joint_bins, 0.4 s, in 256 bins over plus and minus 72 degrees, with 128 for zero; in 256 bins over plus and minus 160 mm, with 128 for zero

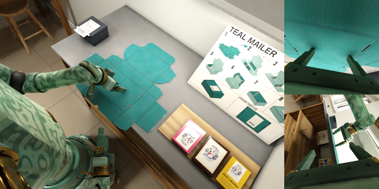R joints -15 46 -52 100 15 46 65, 241 -123 -2, 67 74 0, 0 0 100, 110. L joints 15 0 -43 103 18 -105 74, 436 25 18, 53 0 -85, 0 100 0, 104. Torso joints 386. Base. Camera 205 -338 675, 37 31 -88, 70 -71 4

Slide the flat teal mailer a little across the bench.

128 128 128 128 128 128 128 255 125 128 127 131 127 127 129 241 128 128 128 128
